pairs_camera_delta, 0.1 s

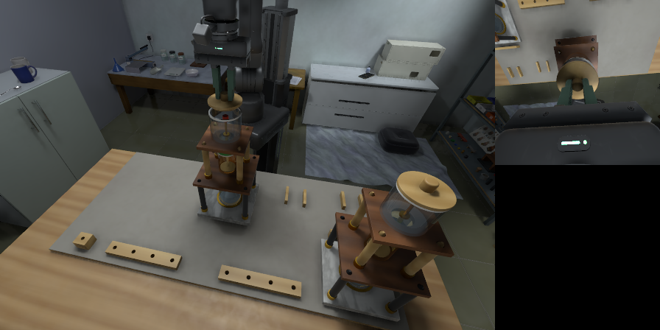R -54 -170 540, -2 74 68, -98 -15 14, 19. Base. Camera 655, 2 -74 -67

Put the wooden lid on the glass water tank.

position x=+0 y=+2 z=+1 rotation rx=-0.1 ry=+0.0 rz=+0.0 grip=-19 | base forward=+0 left=+0 turn_left=+0.0
